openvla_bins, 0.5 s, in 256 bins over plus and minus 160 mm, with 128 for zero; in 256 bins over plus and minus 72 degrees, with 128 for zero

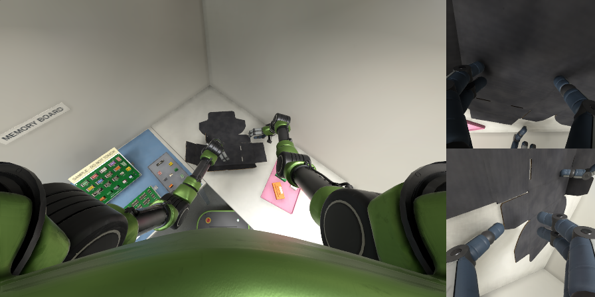R 200 -83 1036, -73 22 64, -68 -24 -69, 45, tips 0 -32 145, 12 30 147, -12 30 146. L 3 26 1016, 32 36 88, -33 -82 46, 95, tips 0 56 146, 12 -57 147, -12 -55 147. Base. Head 0 63. Camera 938, 0 -45 -89

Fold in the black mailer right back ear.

110 139 142 128 125 122 92 128 128 128 128 128 128 128 128 128 128 128 128 128 128 128 194 128 128 127 128 128 128 128 128 128 128 128 128 128 128
